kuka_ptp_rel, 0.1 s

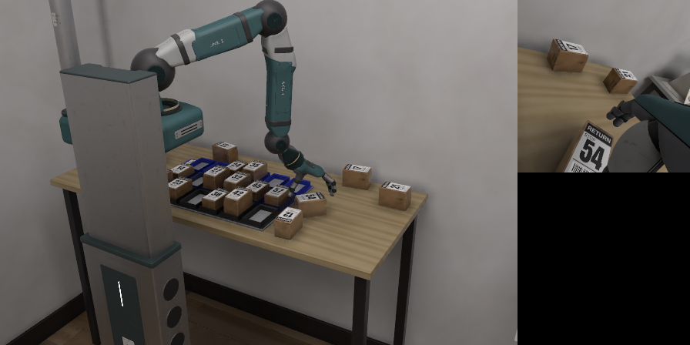R joints 40 65 118 -41 13, 428 -277 75, 11 9 -99, 64 -77 0, 96, tips 16 -21 119, 21 113 120, 4 113 121. Torso joints 862. Base. Camera -978 -1006 851, 76 50 -40, 54 -84 -3

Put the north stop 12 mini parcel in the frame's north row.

PTP_REL {A1 -0.01, A2 -1.89, A3 1.15, A4 0.75, A5 0.00}
